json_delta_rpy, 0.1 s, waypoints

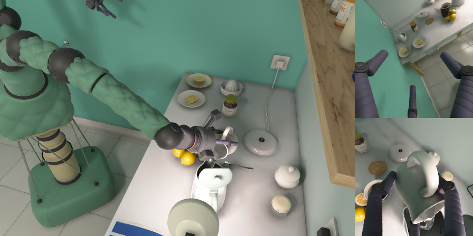R 579 -784 233, 84 -4 -54, 32 -77 55, 73. L 501 32 417, 52 -70 -50, -79 -61 2, 102. Camera 169 -1190 869, 35 64 -69, 88 -48 1

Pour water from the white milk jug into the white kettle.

{"right": {"position": {"x": 1.5, "y": 0.8, "z": 11.2}, "rotation": {"roll": 2.3, "pitch": -4.6, "yaw": -0.1}, "grip": 0.63}, "left": {"position": {"x": -0.4, "y": 0.0, "z": 0.0}, "rotation": {"roll": -0.1, "pitch": -0.1, "yaw": 0.0}}}
